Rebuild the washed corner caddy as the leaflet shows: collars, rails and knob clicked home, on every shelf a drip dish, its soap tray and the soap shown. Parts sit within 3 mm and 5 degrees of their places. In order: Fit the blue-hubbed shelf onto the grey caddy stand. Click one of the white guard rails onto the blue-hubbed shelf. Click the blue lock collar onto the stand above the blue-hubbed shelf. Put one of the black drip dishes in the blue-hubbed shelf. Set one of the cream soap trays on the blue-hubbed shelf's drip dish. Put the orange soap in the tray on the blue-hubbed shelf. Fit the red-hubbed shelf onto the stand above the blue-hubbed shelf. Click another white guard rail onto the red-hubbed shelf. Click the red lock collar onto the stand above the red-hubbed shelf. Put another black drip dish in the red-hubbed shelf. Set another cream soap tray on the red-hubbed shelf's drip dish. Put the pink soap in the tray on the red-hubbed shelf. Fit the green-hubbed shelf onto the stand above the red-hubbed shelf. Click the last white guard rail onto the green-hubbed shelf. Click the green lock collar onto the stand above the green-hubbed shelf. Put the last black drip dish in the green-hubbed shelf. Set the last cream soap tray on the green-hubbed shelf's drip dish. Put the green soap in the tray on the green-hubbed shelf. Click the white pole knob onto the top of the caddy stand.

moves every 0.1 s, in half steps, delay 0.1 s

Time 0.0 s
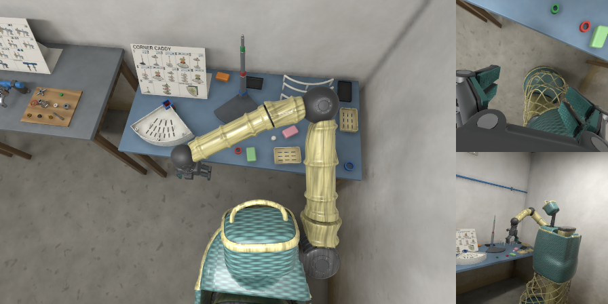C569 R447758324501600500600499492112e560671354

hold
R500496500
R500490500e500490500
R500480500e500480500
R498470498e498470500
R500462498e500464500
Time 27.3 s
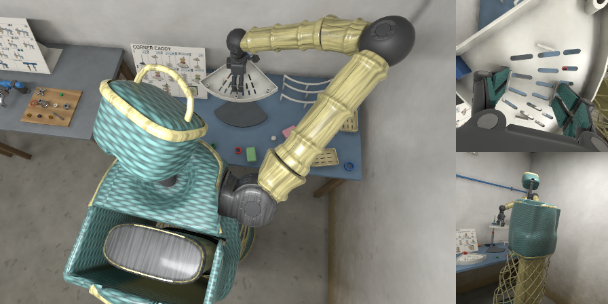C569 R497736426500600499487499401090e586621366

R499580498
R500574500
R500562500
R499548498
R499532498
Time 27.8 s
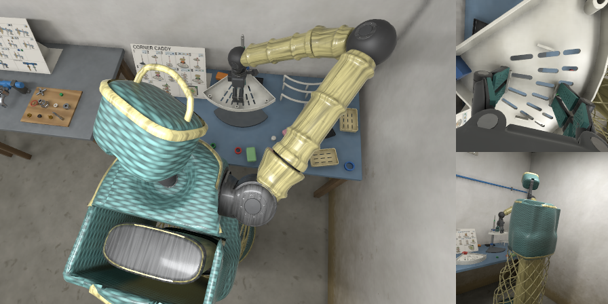C569 R496756425500600499487499401090e584631375

R500520500
R500510500
R500504500
hold
hold
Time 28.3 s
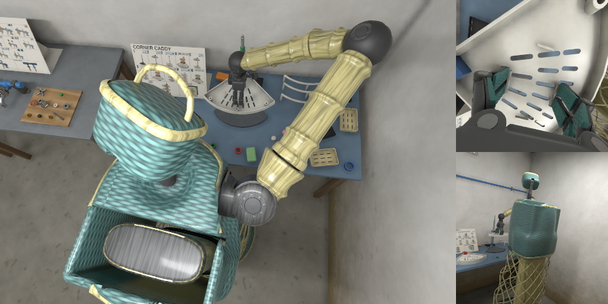C569 R497761425500600500487500401090e583634377

hold
R500502500
R501504502499500498500
R501514502
R498522501
R498520501
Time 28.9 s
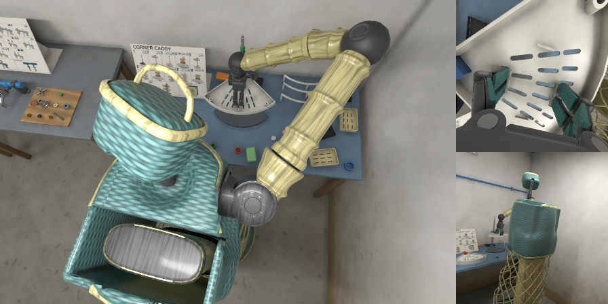C569 R497763426501600499487499401090e583635378

R500512500
R499506498
R499502498
hold
hold
R499518498
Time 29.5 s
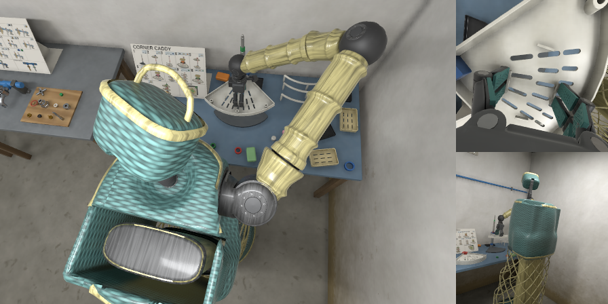C569 R497766426501600499487499401090e582636379

R499542498
R500566500
R500580500
R499584498
R499580498
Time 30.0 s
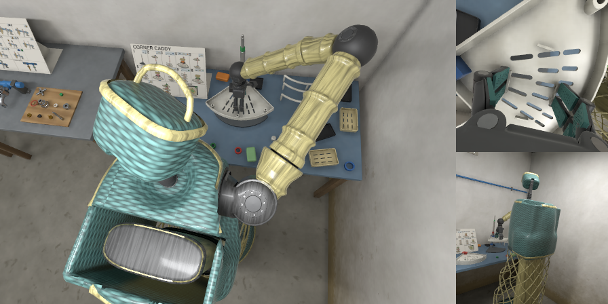C569 R497779426501600499487499401090e580644384

R499568498
R500554500
R500538500
R499524498
R500510500
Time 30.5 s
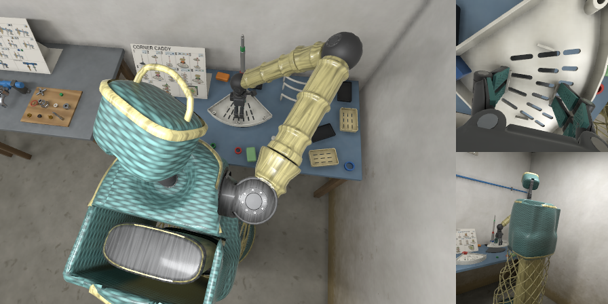C569 R497797426501600499487499401090e576655390

R500504500
hold
hold
hold
R497512500
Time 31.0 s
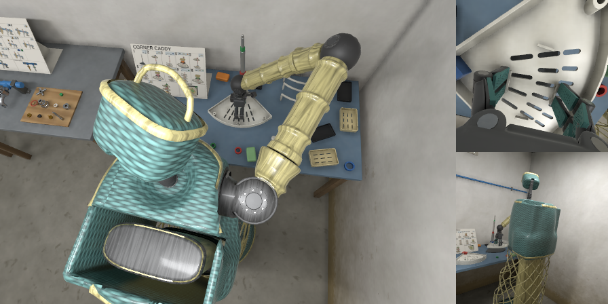C569 R497798426500600499487499401090e576657391

R499526498
R499530498
R499526498
R499518498
R499512498500500500500
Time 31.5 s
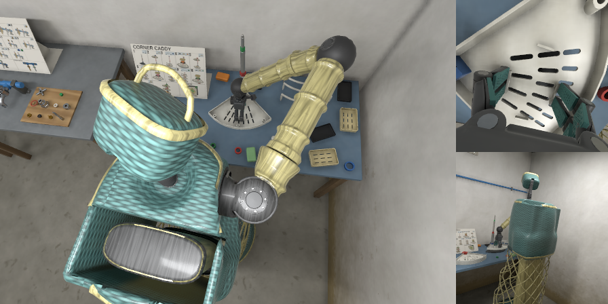C569 R497805426500600499486499401090e575661392

R500510497504500499500
R500510497507500499500
R500504497504500499500
R500500497
hold
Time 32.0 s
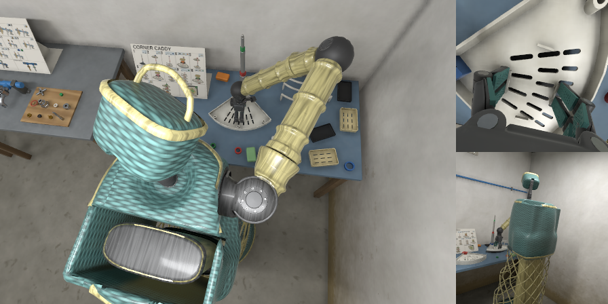C569 R497807426501600503486503401090e574662393

hold
R500498500
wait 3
R500500500500500500514
hold
hold
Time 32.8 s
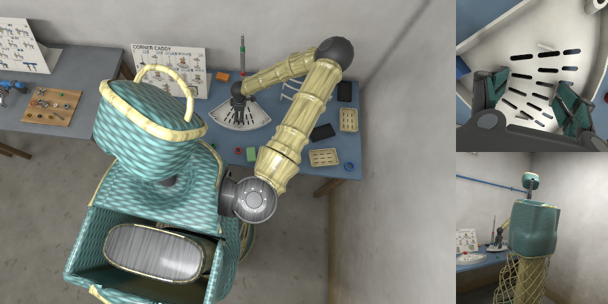C569 R497807426501600503486503401092e574662393

hold
R499492498
R499474498
R500458497
R503452497
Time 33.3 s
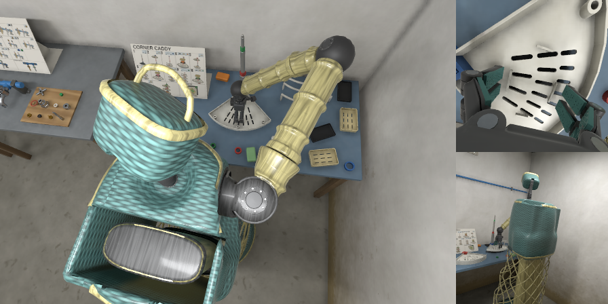C569 R497805426501600503486503401104e574660393

R511454501
R527462504
R548468507498500501460
R571470511498498501460
R591470516499498498460
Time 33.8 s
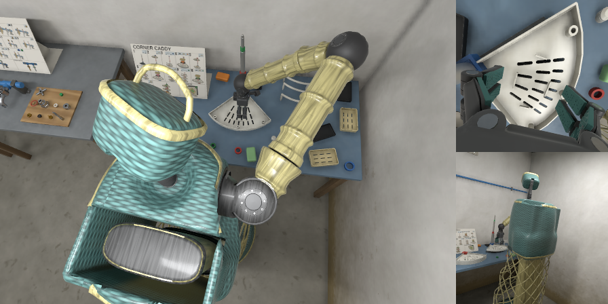C569 R503794426501600503486503401103e580652386

R605474517499498498460
R612476519497498500472
R618480519497498500500
R619482521
R619486518499498498500
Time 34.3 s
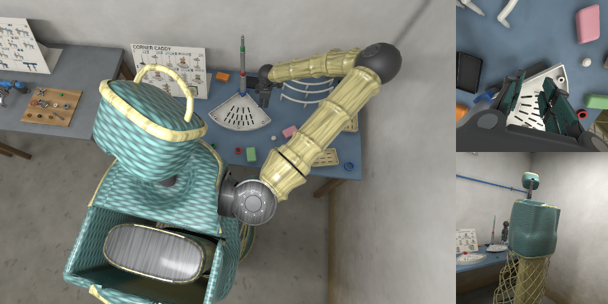C569 R532786431500600501489501401036e598648370

R618488517497496500500
R617488519
R615492519
R606498518499498498500
R592502514
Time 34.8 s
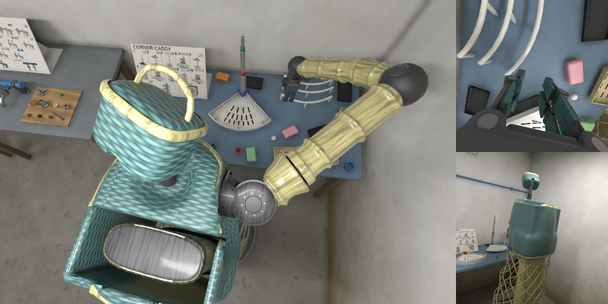C569 R564783437500600500491500400036e611651354

R574508511
R553512508
R532514504
R517512502
R507508502
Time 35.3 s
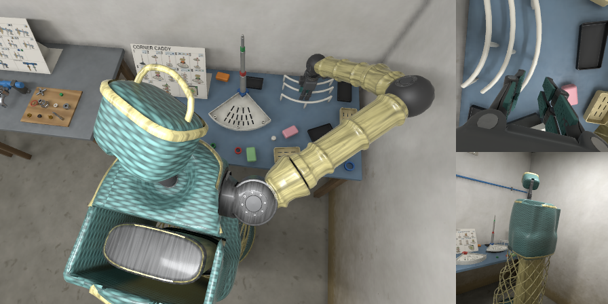C569 R583786439500600499492499400036e616655349

hold
R497500500
hold
hold
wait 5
R506516501
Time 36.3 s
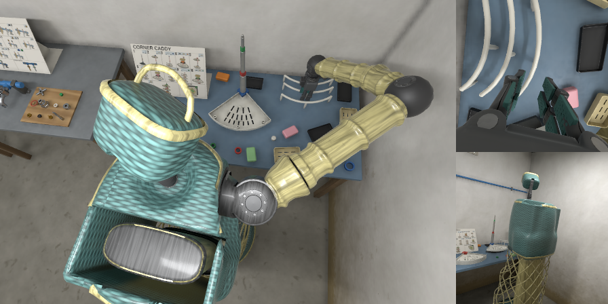C569 R584787439500600499492499400036e616656349

R513536500
R517554499
R520562499
R519556497
R514542498
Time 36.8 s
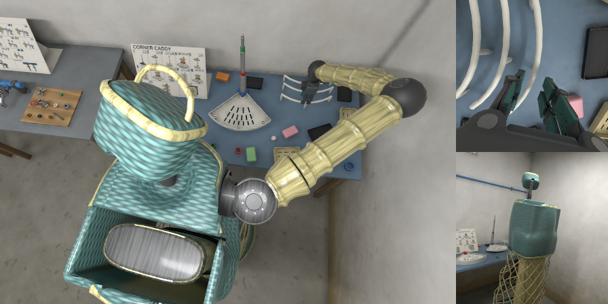C569 R587798439500600499492499400036e615662352

R509528498
R504518499
R503508500
R500502500
R499500498
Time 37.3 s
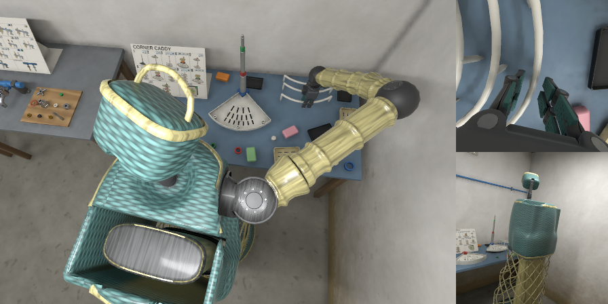C569 R590806439500600499492499400036e615667354

R499500498500500500464
hold
hold
hold
hold
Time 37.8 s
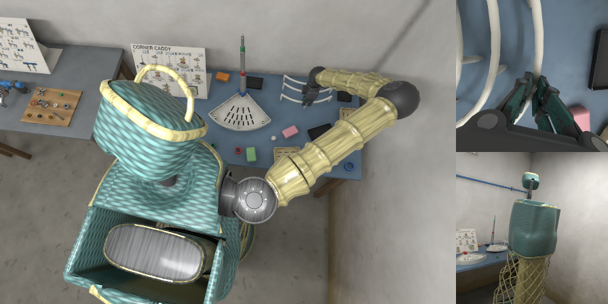C569 R590806439500600499492499400012e615667354

hold
R498496501
R498482501
R497466500
R499454498
R499450498
R498458501
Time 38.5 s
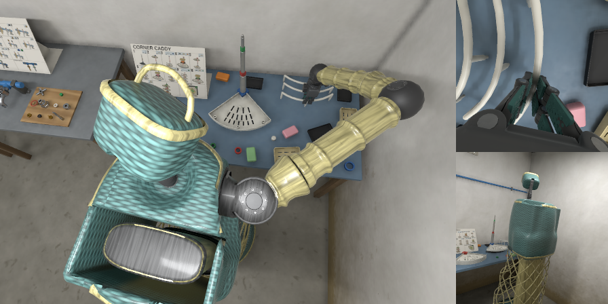C569 R590800439500600499491499400012e616664351

R498474501
R500486500
hold
hold
hold
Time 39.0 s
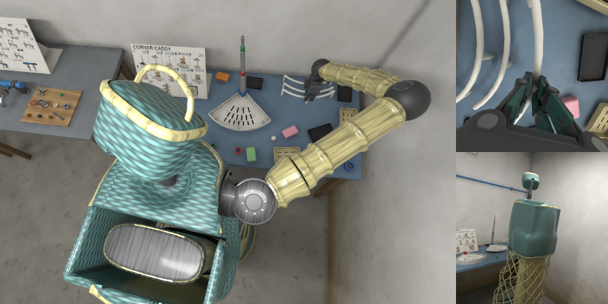C569 R590793439500600499492499400012e617660349

R494482499
R490464498
R479452494500502500500
R467448488
R455454483502502499500
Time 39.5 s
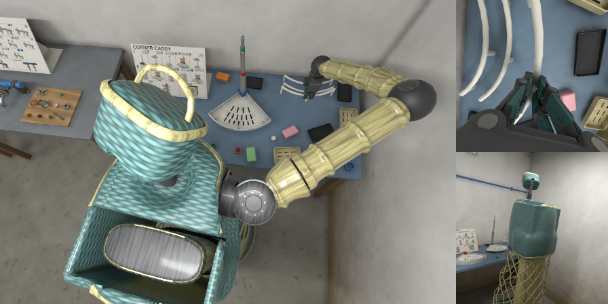C569 R587786438500600499491500400012e617657347

R444462479
R433468475500502500500
R423474473501502502500
R413480471503502500500
R404484465503504500500
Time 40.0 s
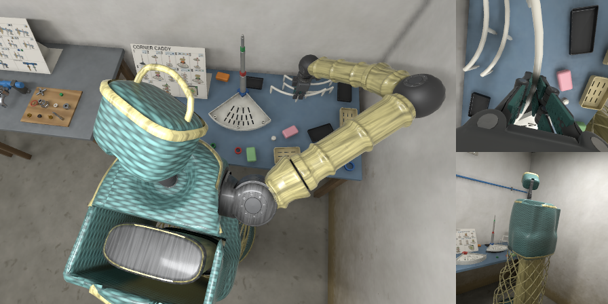C569 R570777432501600502489502401012e616648345

R394488460
R386492460501502502500
R383496459503504500500
R385498458e465486545
R385502458
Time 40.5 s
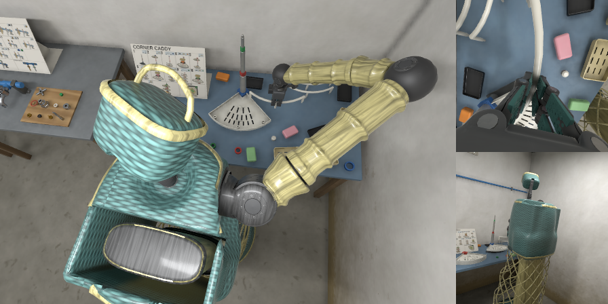C569 R540774421502600504486505401012e609641353

R385504458500500503500
R385506458
R386510457
R394514463
R406516469e443516560
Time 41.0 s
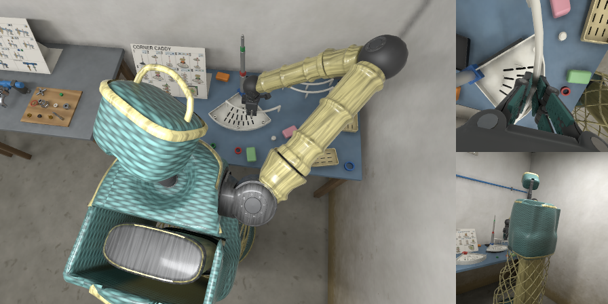C569 R509776409501600505485505401012e594639370

R426520473e451522551
R444524479e464524541
R466530487
R485536497
R496534501
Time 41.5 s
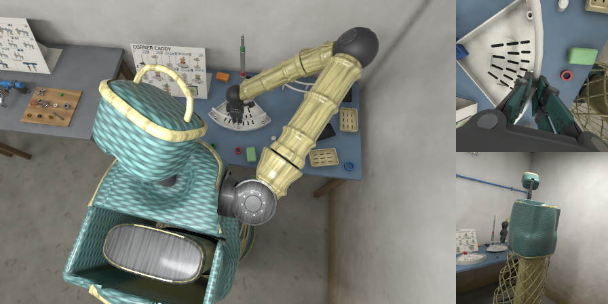C569 R493783404501600505485505401012e581644383

R500526500
R500514500
R500504500
R500500500
hold
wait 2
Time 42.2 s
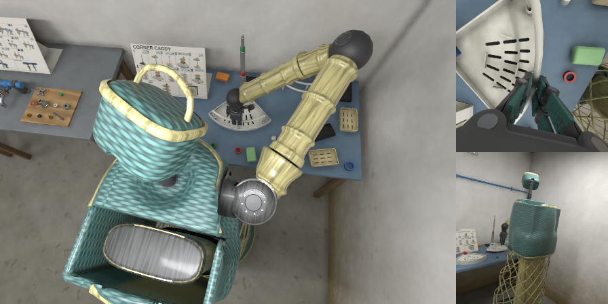C569 R493788404501600505486505401012e580649386

R500502503
R500504503
R500510500
R500516500
R500516500
R500512500
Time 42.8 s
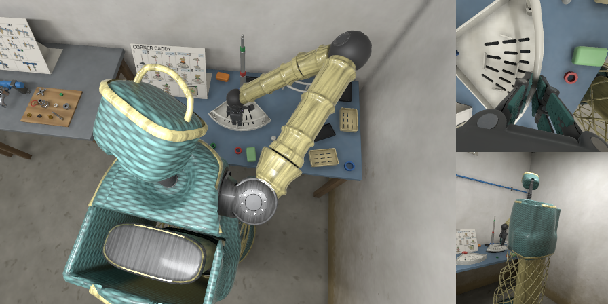C569 R493790404501600505485505401012e580651386

hold
hold
hold
R500508500
R498518501
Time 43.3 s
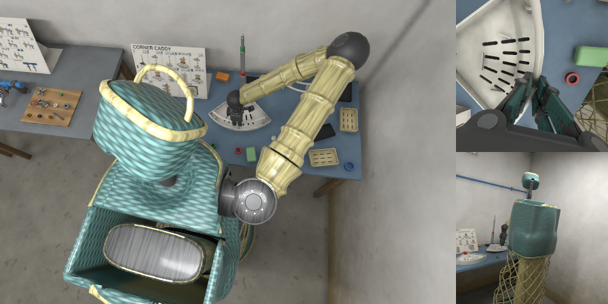C569 R493792404501600505485505401012e580652387

R498520501
R500518500
R500516500
R500518500
R500518500500500500500
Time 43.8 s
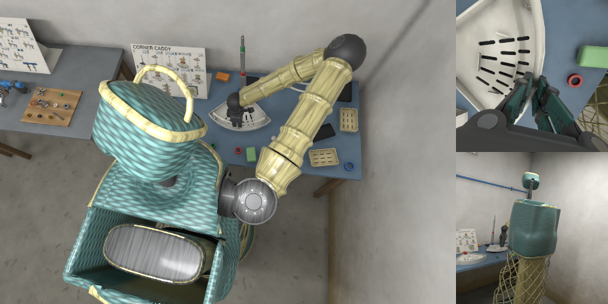C569 R493796404501600505485505401012e579655388

hold
R500512503
hold
R500510503
R500500503
R498492501
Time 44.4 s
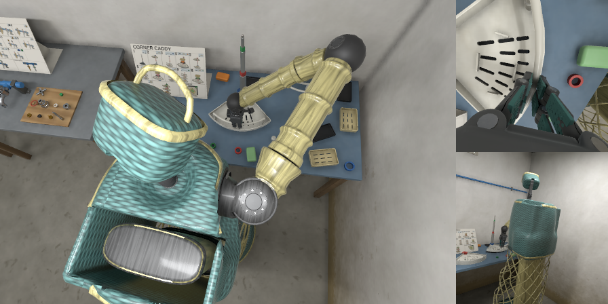C569 R493797404501600505485505401012e579656389

R498490501
R500492500500500500524
hold
hold
hold
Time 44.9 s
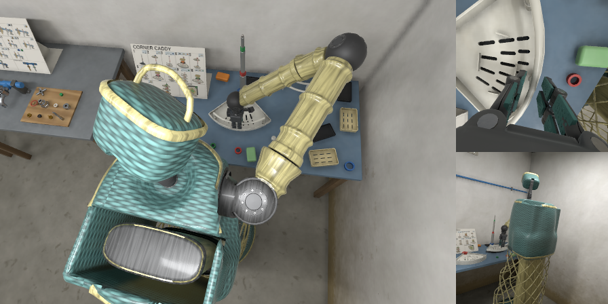C569 R493795404501600504485505401036e579654388

R500496500
R499480498
R497462497e510476487
R500450497
R503448497
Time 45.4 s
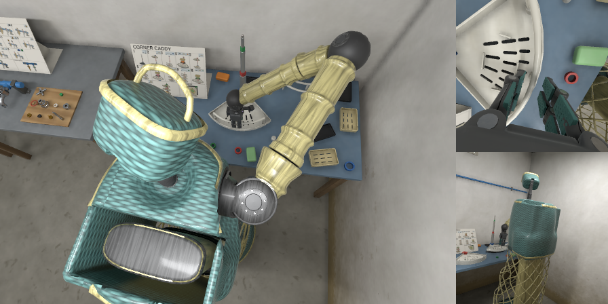C569 R493790404501600505485505401036e580651387

R515458496502502499500
R529468491500506497534
R549476488498512494500
R568482488496520493500
R588488484495528488500
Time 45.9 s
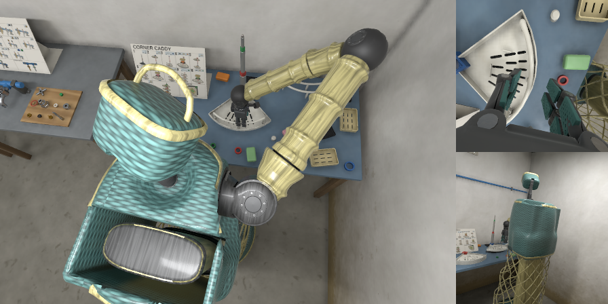C569 R501780402504600504479505402064e585642379

R604492478493534485500e547484448
R613494476492538484500e548488445
R619498477490540482500e543490446
R620500478489540483500e541492446
R617502478487538485500e542496447
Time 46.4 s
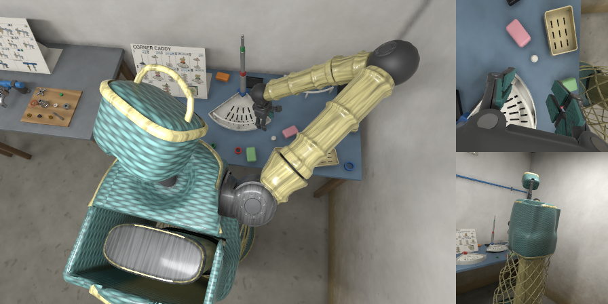C569 R531778396517598494448504415070e599638364

R610500479487536485500e537500451
R598502481489532486500
R581502485491524489500
R564500489495514494500
R543500493497506497500
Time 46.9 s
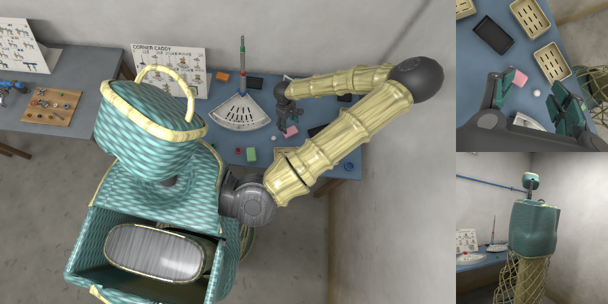C569 R558778391523595479426503432070e609638350

R527500495
R512500498
hold
hold
B500500495
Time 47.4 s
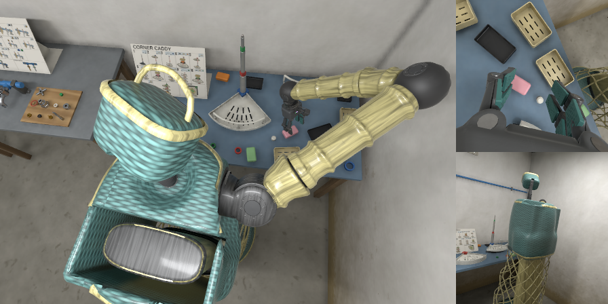C569 R563778390523595478425503433070e612638346

B500500482
B500500468
R503498495 B500500464
B500500473
R499500501
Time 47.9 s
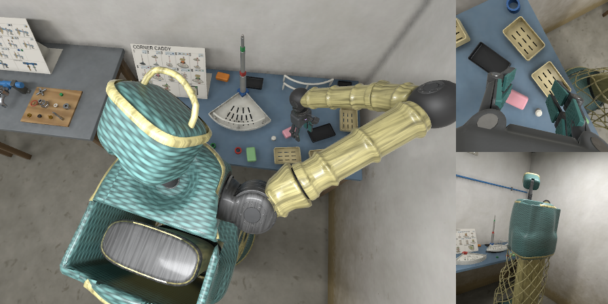C569 R573778379521595476420503440070e617638332

R494500506
hold
hold
hold
hold
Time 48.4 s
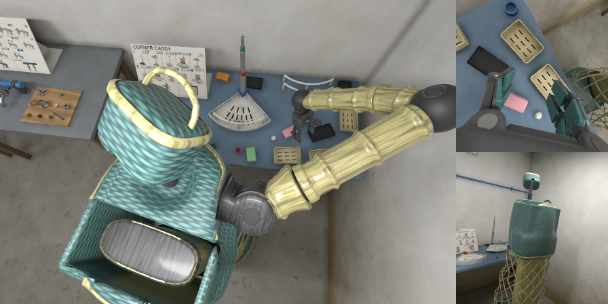C569 R573778378521595476419503441070e618638329

hold
hold
hold
R518504496500502500500
R541510490497504497500
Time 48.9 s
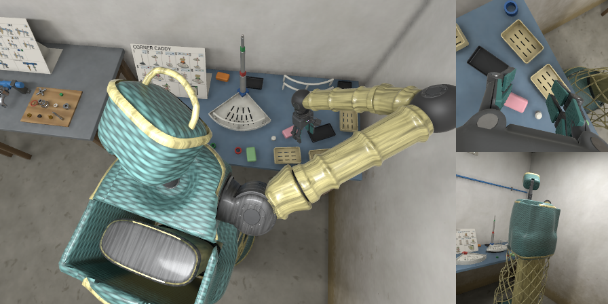C569 R574778378521595476419503441070e617638329

R569518484491514494500
R590522480486524494500
R606528475480532492500
R614528472477538489500
R616528471476540490500
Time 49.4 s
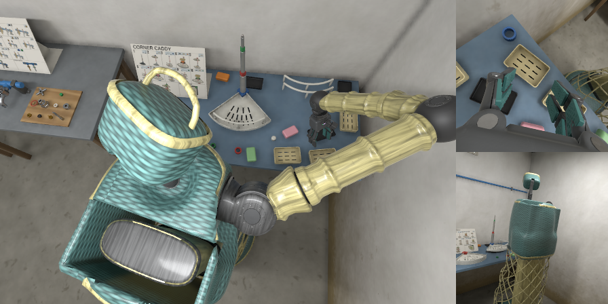C569 R597785373520590460409501459070e621642324

R613528471476538493500
R612530470475538494500e513550504
R607532471475536497500
R596532471477532497500
R580532473482528499500
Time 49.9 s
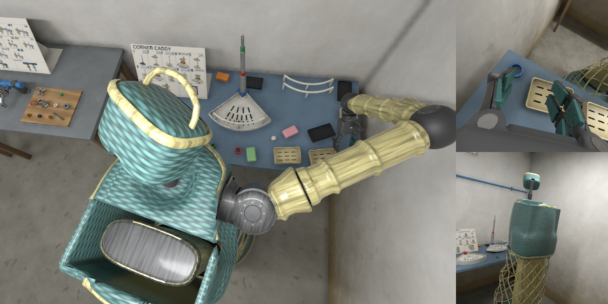C569 R627793365503577436400499494070e625654324

R561530473487520499500
R545528474492510500500
R527522479496504499500
R511518486
R501508493
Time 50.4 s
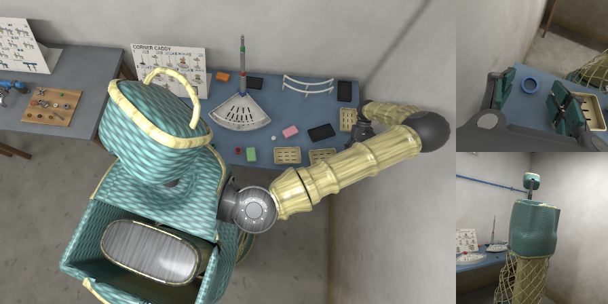C569 R641801358494570429400499508070e626665326

hold
hold
hold
R493510490
R486522477
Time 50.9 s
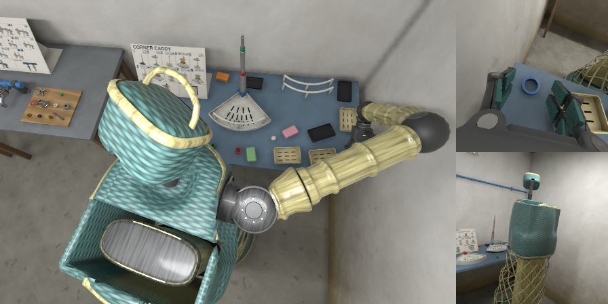C569 R641802357495570429400500507070e626666326

R487534468
R494540466
R497538469
R496530476
R496520482
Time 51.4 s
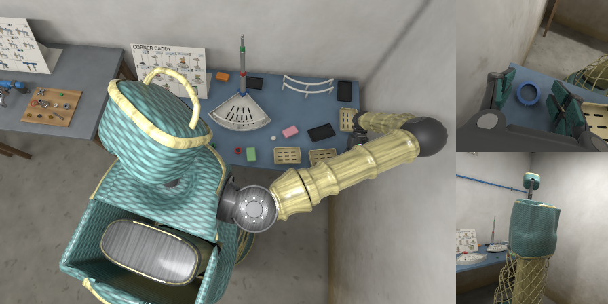C569 R639811349495570429400500507070e627670325

R497512489
hold
R499502499
R499500499500500500460
R499498499500500500460
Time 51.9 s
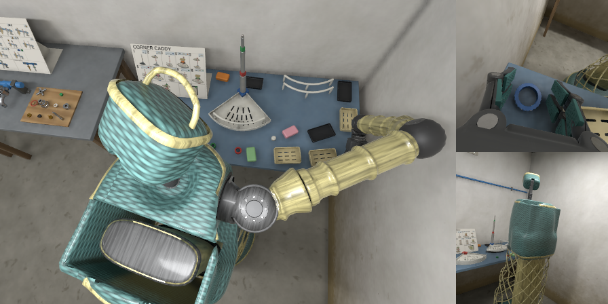C569 R638814347495570429400500507070e628672324

R499498499500500500460
R500498500500500500460
R500498500500500500490
R499498501500500500490
R497500500500500500490
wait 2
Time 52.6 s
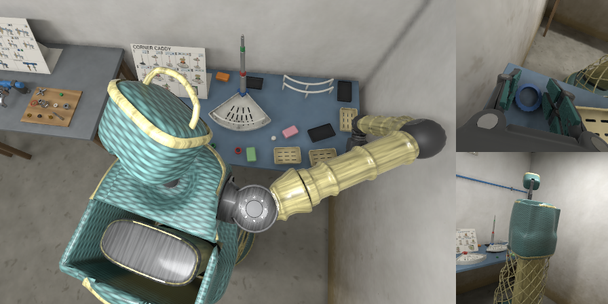C569 R638814347495570429400500507051e628672324

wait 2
R499476499
R497454500
R490432507
R479420516499496499500
R463412531497488500500
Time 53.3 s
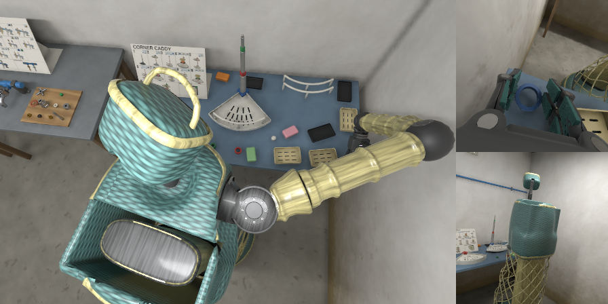C569 R638806347495571429400500507051e629666320

R451408541497480500500
R440404553497468500500
R432404557499458501500
R428408561500452500500
R425412564500448500500
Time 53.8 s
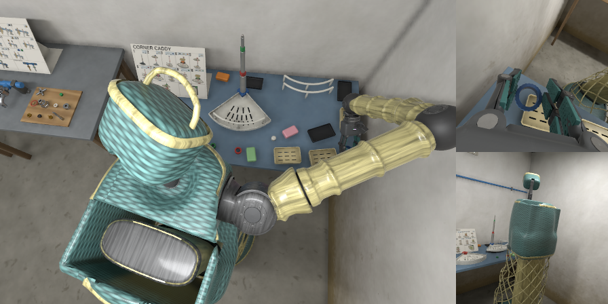C569 R625781359512571430402500483051e624647322

R424416566499446499500
R424416566499448499500
R423418567499448501500
R421420566499446501500
R421422566500446500500
